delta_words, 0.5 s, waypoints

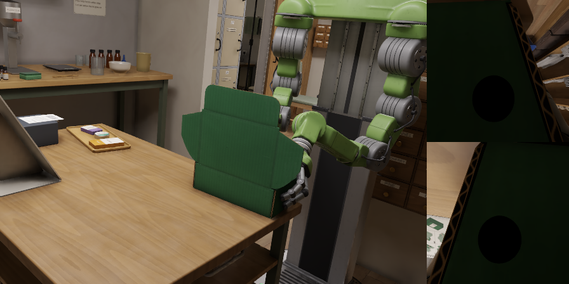R 19 382 946, -57 56 -61, 79 17 -58, 4, tips 18 -14 145, 18 6 145, -18 0 144, -18 -19 145. L 194 383 820, -37 56 -74, 82 -18 -55, 9, tips 18 11 143, 18 -13 143, -18 -8 141, -18 16 144. Base. Camera 1277, 3 30 96, 100 -9 0

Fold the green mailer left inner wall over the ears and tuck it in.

R left 1 down 1 away 1 ccw 1 open 7t500497500i500504500m500503500r500497500 L right 0 tipnear 1 cw 1 tipleft 1 close 9t500497498i500502499m500500500r500493497 B500500500
